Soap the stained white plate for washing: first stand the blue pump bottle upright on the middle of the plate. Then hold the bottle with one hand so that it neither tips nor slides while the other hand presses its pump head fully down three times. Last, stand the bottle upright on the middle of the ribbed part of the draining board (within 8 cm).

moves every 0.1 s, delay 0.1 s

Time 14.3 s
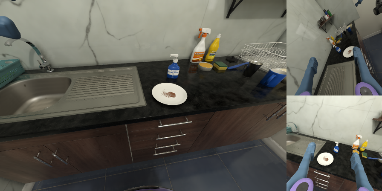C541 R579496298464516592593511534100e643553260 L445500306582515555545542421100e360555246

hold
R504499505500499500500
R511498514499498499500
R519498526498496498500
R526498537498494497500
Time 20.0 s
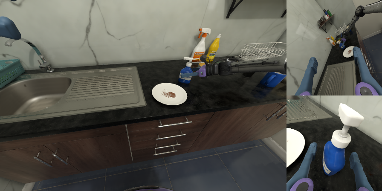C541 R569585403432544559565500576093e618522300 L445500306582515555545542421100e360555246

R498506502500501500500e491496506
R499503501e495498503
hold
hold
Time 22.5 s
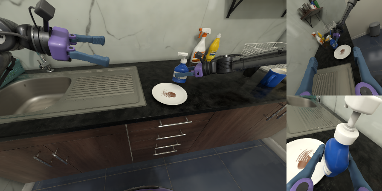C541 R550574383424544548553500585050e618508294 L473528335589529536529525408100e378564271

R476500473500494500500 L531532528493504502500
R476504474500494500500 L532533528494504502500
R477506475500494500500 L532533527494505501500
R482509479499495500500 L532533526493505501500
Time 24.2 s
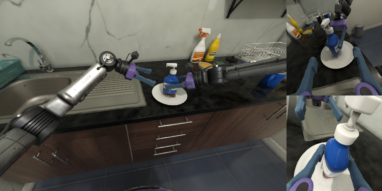C541 R534580366418544537541500591050e620511293 L512568361591541509510500400100e419569293

R501511500
R501509500
R500506499
R499504499500500500540
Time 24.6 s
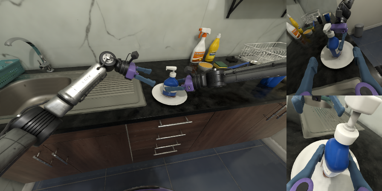C541 R534585366418544537541500591050e621514294 L512568361591541509510500400100e419569293

R499501500500500501540
R500501500500500500540
R500501500500500500540
R500500499500500500533
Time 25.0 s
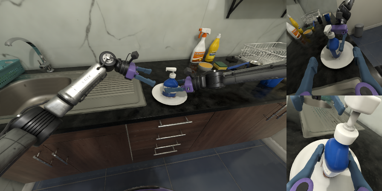C541 R534586366418544537541500591067e621515295 L512568361591541509510500400100e419569293

R501500500
hold
R500500500
R501499499
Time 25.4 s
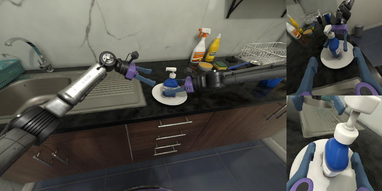C541 R534586366418544537541500591100e621515295 L512568361591541509510500400100e419569293

R509498496
R517496492
R524490489
R528486488499501500460 L501501500
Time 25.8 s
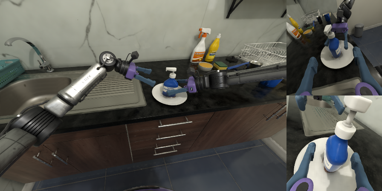C541 R538585364418544537541500591100e624514291 L512568361591541509510500400100e419569293

R527481488497504497460e506473475 L509507501500500499500
R524476490495507495460e497461475 L518513502
R520472492493510493460 L523517502501500498500
R517470494492513492460 L526519503
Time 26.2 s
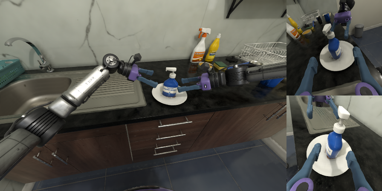C541 R550576359422548540547502588061e627504280 L516571362591540509509500400100e422570293

R513467496492514491460 L528520503500500498500
R509466498491514491460e460446479 L529518503500499498500
R504470500492512492480e461457483 L525515503500499498500
R500475501494510494500e470471487 L522511502
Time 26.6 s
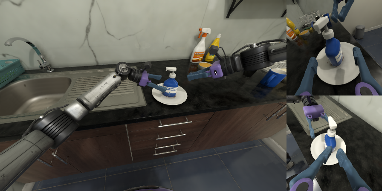C541 R556562357438562548564505576003e614481270 L529579363592537509509500400100e433573293

R497477502494509495500e484484488 L520510502500500499500
R494478503494509495500e495493491 L517507502
R492480505494509495500e499498495 L514505502
R491480506495509494500e499500500 L512504501501499499500
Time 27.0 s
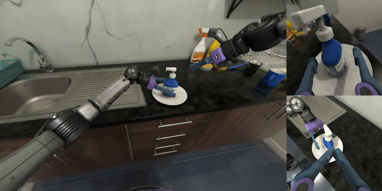C541 R555552357451572549575506566000e606472265 L537584364593535509509499400100e441573293

R486483508494510494500e497501508 L509503501
R480486510493512493500e495503518 L507502501
R476495512492513492500e492508528 L504501501
R474505514492514492500e490514538
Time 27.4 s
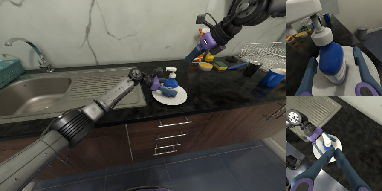C541 R548544361466581548584503553000e605473268 L542585364593534510510500401100e446573293

R476514513495511495500e491516537
R482519510498505498500e494514527
R489517505e498511517 L501500500
R494513502e501508510
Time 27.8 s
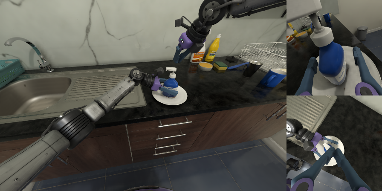C541 R538549366480587545592500540000e600479283 L542585364593534510510500401100e446573293

R497507501e502505505
hold
R500500500
hold
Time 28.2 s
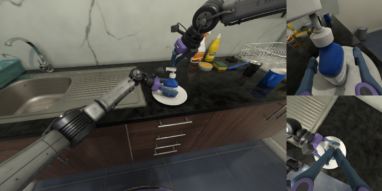C541 R536553367480587545592500540000e600481286 L542585365593534510510500401100e446572293

L500500500500500500460
L500500500500500500460
L500500500500500500460
hold
L499500500500500500460
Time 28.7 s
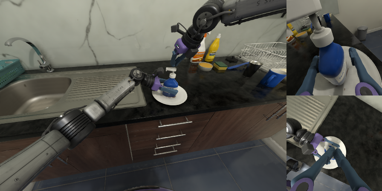C541 R537553367480587546592500540000e601481286 L542585365593534510510500401068e446572293

L500500500500500500479
L500500500
hold
hold
R499503500
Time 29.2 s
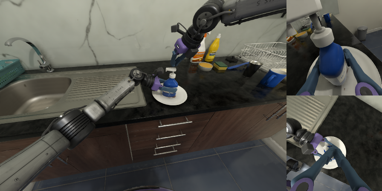C541 R537553367480587546592500540000e601481286 L542585364593534510510500401050e446572293

R498507500e501504504
R498513500e504509507
R500518500e506512509
R500520500e507514510
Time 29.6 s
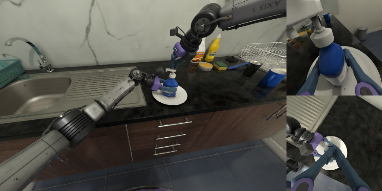C541 R536556367480587546592500540000e601483288 L542585365593534510510500401050e446572293

R501524500e507516511
R501523500e505513509
Re501508507 L500500500500501500500
hold
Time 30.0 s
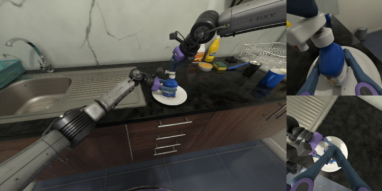C541 R536559367479585548592500540000e604488291 L542586365594534510510500401050e446572293

hold
hold
R501523500e499508508
R501525500e500510509
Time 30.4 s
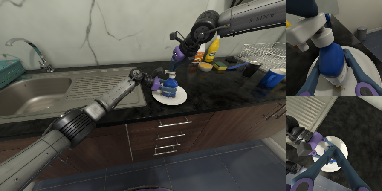C541 R536559367479585548592500540000e605488291 L542585365594534509510500400050e447572294

R501526500e499509509
R501524501e499507508
R501515500e502509506
R501504500e505511505
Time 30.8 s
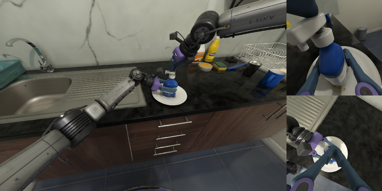C541 R536559367479586548592500540000e606490292 L542586365594534509510500400050e447572294

R501492501e506509503
R500487500e504503501
R500491500
R500497500
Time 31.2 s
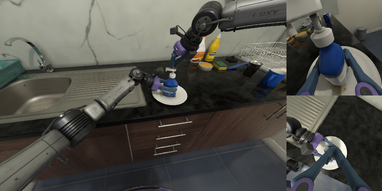C541 R536554367480587545592500540000e608493292 L542585364594534509509500400050e446572293

R500511500
R500522501
R501526500
R501529500
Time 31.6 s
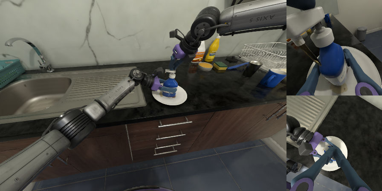C541 R536558367480586546592500540000e608493293 L542586365594534509510500400050e446572293

R501526500
R501524500
R501515501
R501504501
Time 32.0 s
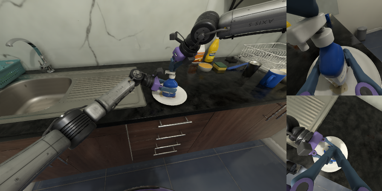C541 R536559367479585548592500540000e608493293 L542586365594534509510500400050e447572294

R501492501
R501487500e501499498
R501490500
R500497501
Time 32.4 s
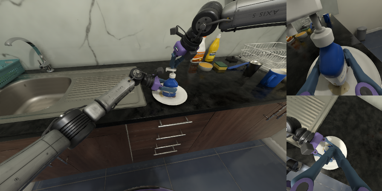C541 R536554367480587545592500540000e608492292 L542585364594534509509500400050e446572293

R499510500
R500522500
R500526500
R501529500
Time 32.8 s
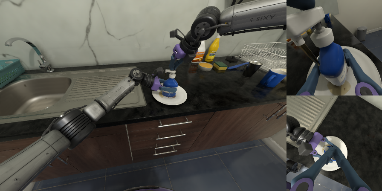C541 R536558367480586546592500540000e608493293 L542585365594534509510500400050e446572293

R500526500
R501526500
hold
hold
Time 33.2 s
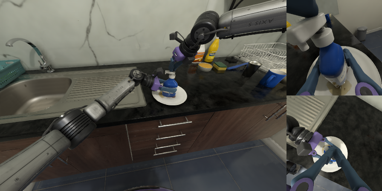C541 R536559367479585548592500540000e608493293 L542586365594534509510500400050e447572294

hold
hold
hold
hold
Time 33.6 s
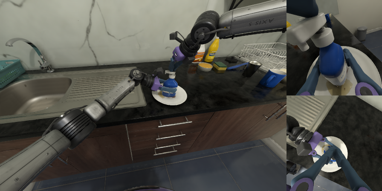C541 R536559367479585548592500540000e608493293 L542585365594534509510500400050e447572294

hold
R501515500
R501503500
R501490500e501500499
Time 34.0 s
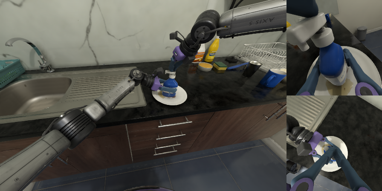C541 R536558367480586547592500540000e608493293 L542585365594534509510500400049e447572293

R502479497 L499499500
R504466492 L494492502
R506455484500500500540 L485483504500499500500
R510458474500500500540 L470479508500495500500
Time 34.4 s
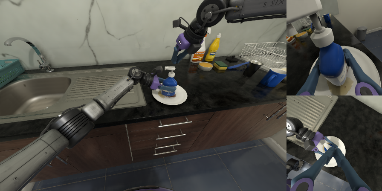C541 R537546364480587546592500540000e609491289 L540583365594534509510500400049e445572293

R514465468500500500540 L457481513500490500500
R517473463500500500540e524502473 L451485516500488500500
R518479459500500500540e525507473 L450489516500487500500
R516486463500500500540e521508477 L449492515500487500500
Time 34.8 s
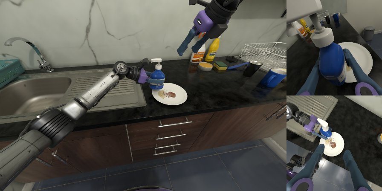C541 R544532349480586546592500540068e618489278 L521575371591535523525500403049e430572293

R512492471499500499521e516508483 L449494515500487499500
R508496480 L448496517500487499500
R505499488 L448497517500487500500e471504488
R503500495 L448497516500487500500
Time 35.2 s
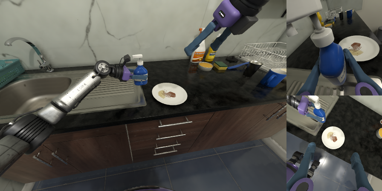C541 R549528338480587546592500540100e625492269 L498573378584534541544500410049e413574289

L449499515500487500500
L448501516500486500500
L448502516500487500500
R500500499 L448503516500487501500
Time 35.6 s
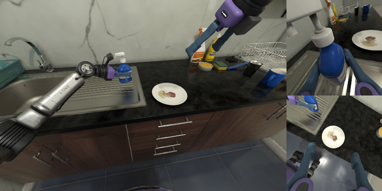C541 R549528337480587546592500540100e626493269 L475573385574534558562500421049e401574284

L448504516500486501500
L449506515500487500500
L450509515500487500500
L454514514500488500500
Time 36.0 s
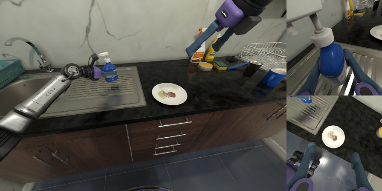C541 R549528337480587546592500540100e626493269 L452575392561534572576500435049e393574279

L461517511501490500500
L475517507500494500500
L489513503
L497512501
